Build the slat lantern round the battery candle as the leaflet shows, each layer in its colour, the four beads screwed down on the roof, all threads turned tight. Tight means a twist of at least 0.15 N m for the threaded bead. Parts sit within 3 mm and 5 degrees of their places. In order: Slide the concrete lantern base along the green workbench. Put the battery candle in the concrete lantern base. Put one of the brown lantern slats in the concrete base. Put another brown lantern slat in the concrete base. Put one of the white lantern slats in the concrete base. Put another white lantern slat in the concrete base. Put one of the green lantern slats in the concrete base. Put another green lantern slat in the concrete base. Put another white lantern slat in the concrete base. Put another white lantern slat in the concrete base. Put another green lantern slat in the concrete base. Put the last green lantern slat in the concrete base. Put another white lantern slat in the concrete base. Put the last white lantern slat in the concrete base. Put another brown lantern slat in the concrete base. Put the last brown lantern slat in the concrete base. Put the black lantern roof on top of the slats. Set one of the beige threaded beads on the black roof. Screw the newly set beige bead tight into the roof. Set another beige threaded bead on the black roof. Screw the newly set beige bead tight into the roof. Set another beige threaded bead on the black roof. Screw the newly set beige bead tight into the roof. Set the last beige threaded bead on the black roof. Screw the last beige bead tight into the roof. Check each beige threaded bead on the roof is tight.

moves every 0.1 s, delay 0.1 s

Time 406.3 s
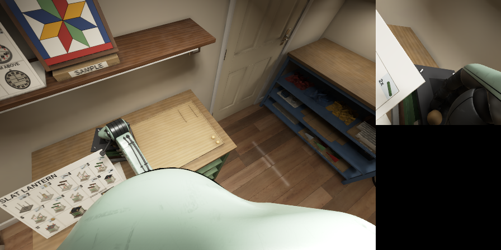C556 R403685340500600500409500542024t517534648i531579650m507575649r486551567e478658265

R501500501500463500500
R500500501499461500500
R500500501499459500500r500500501
R500500500499458500500
R500500500499458499500
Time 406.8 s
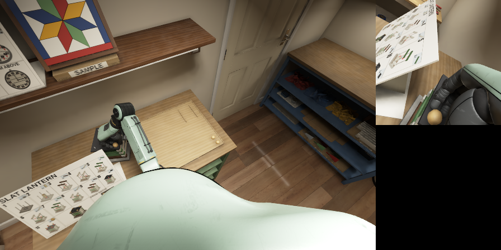C556 R403685340500600501405500467024t517534648i531579650m507575649r486551568e471651282

R500499500499460499500
R500499500499476500500
R500499500499492500500m500499499
hold
hold
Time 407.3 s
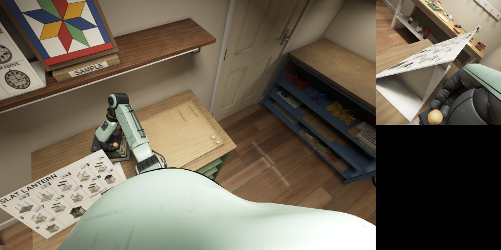C556 R402685340500600500425500434024t517534648i531579650m507575649r486551568e465644291

R500500500500501499500t503502500i500497499m501502501r500497511
R500500500500502499500t503505500i500493499
R500500500500504500500t502505500i500494500
R501500500500508500500t500504500i500501500
R501500500500522500500t500501500i499499500m500499500
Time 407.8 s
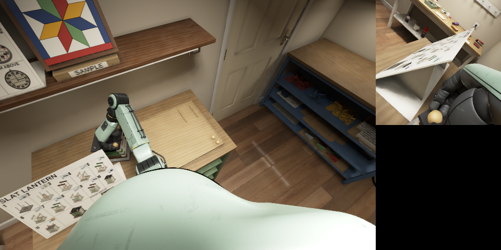C556 R403685340500600500422500438019t519538649i532575650m508577650r486548579e466644291

R501500500500537500500t501505498i499496498m500497499r500500499
R501500499501542500500t502509497i499493498m499495498r500500496
R500500499501543501500t502511497i499492498m499494498
R500500499501541501500r500500496
R500499500501539500500r500500497
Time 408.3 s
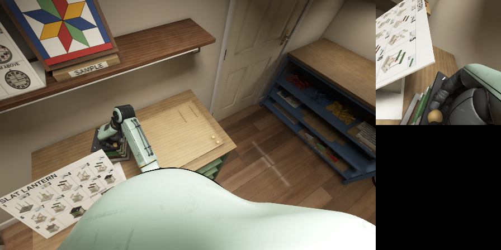C556 R403685340500600500400500504015t517540648i532573650m508574649r486548575e474654276

R499499501501538500500t505507498i498496499m500497499r500500497
R500500502501537500500t505509498m500495498r500501497
R501500502501535500500t505510497r500501497
R500500500500534500500t505510498m500498499r500501497
R499500499500533500500t505511497i498493497r500501497
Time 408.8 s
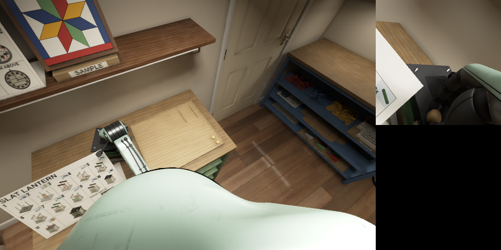C556 R403685339500600499432500573015t517539648i531575650m508572648r486549570e478659260

R499500500501531500500t505507499i499494498m500501501r500501498
R499500500501519500500r500502499
Rt505508498m500499500r500502499
Rt505510497m500498499
Rt505511497i498494498m500497498
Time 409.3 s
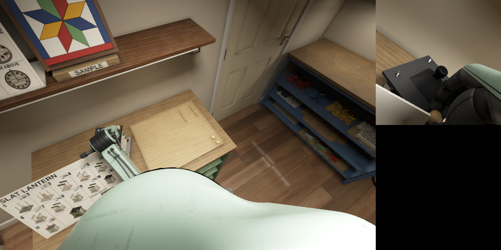C556 R402685339500600500456499590016t518539648i531574650m508573649r486552567e477660258

Rt503508498i499495499m500498499
Rt501503499i500498499m500500501
R500500501500499500500t500499500i501500500m500501501
R500500500500496500500i500501500m500502500
R500500500500492500500t500499500i500501500
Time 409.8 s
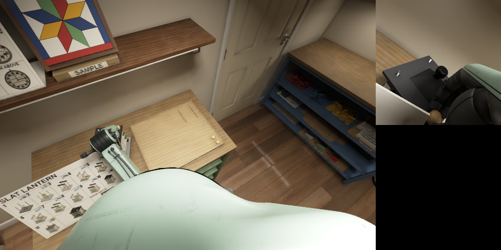C556 R402685339500600501453499588019t518537648i532575650m508574649r486552567e477660258

R500500500499482500500i500502500m500502500
R501500500499472499500t500498500i500502500m500502500
R501500501500468500500
R501500501500466501500t501498500r500499502
R500500501500465500500m500501501r500497507
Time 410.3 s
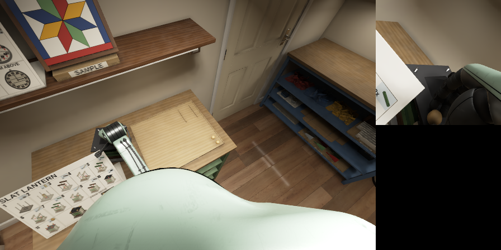C556 R403685339500600501416500554023t518535648i531577650m508576649r486552568e478659263

R500500500500464500500i499501500m500501501r500497508
R500500500499463500500t501500500r500498508
R500500501499461500500m500501500r500499505
R500499501499459500500r500500503
R500499501499458500500r500500502
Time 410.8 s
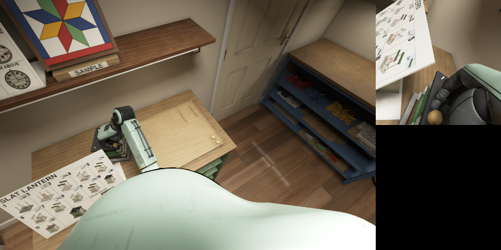C556 R402685340500600501401500483025t519534648i531578650m508578650r487548578e473653278

R500500501499458499500
R500499500499460499500
R500499500499475500500
R500499500
hold
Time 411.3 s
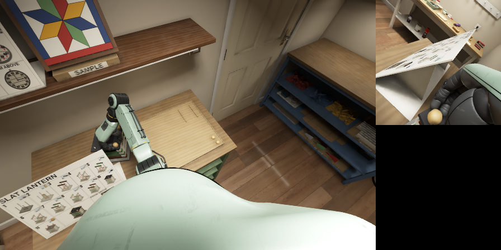C556 R403685340500600500425500434025t519534648i531578650m508578650r486548580e466644291

hold
Rt500501500i500498500m500498500
R500501500500501500500t500504500i500495500m500495500
R500501500500504500500t500504500
R500500499500508500500t500504500i500499500m500495500
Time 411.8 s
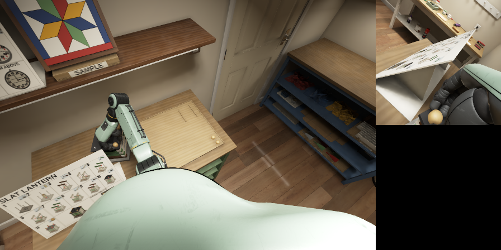C556 R403685340500600500423500436020t519537648i531576650m508575650r486548580e466644291

R501499499500522500500t500504500i500501500m500501500
R501500499500537500500t501502499i500497499m500499499
R501500499500543500500t501506498i499494499m500496498r500500498
R501500498500543500500t502510497i499492498m500492497r500500496
R500500499501541500500t502511497
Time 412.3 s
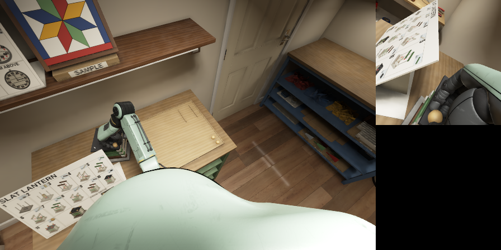C556 R403685339501600499400501496016t519539648i531573650m508575650r487548577e474654276

R500500499501539500500r500500496
R500500499501538501500r500500497
R501499500501537500500t505506499i499498500m500494498r500500497
R501499500501535500500t504507498i499498499r500501497
R501500501501534500500t505508498i499497499m500492497r500501497
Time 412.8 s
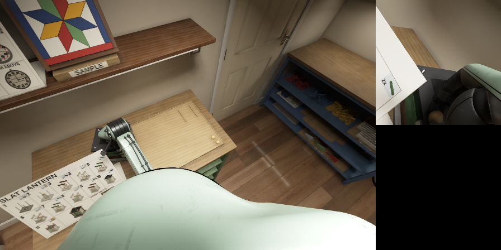C556 R403684339500600500419500558016t518539648i531573650m508575650r487549573e479659263

R502500500500534500500t504510497i498495498r500501497
R501500499500531500500r500501497
R500500499501519499500i498493498
Rr500502498
hold
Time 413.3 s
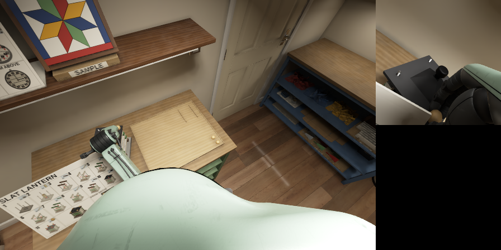C556 R403685339500600501456499590015t519539648i531574650m508573650r486550568e478660258

hold
Rt502505499i499497499m500497499
R501500499499498500500t499500500i500499500m500499500r500499501
R501500499499496500500t500499500i500501500m500501500
R501500500500492500500
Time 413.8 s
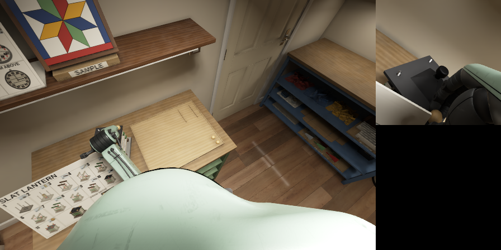C556 R403685339500600500454500589018t518538648i531575650m508574650r486551568e478660258

R501501500500484500500t500499500i500501500m500501500
R500501500500476500500t500499500m500501500
R500500500500473500500t500498500i499502500m500502500
R500500500500472500500t500499500m500502500
R500500500499472500500m500501499
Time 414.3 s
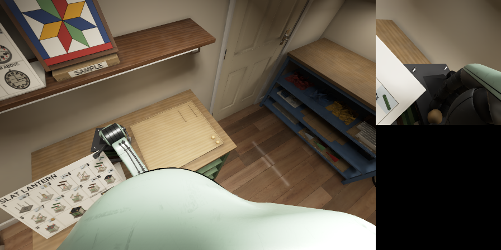C556 R403685339500600501420500561022t518536648i531578650m508577650r486551568e479659261

R500500500499472500500
R500500500500471500500i501499500
R500500500500472500500i500500499m500501500r500499502
R501500501499482500500
hold
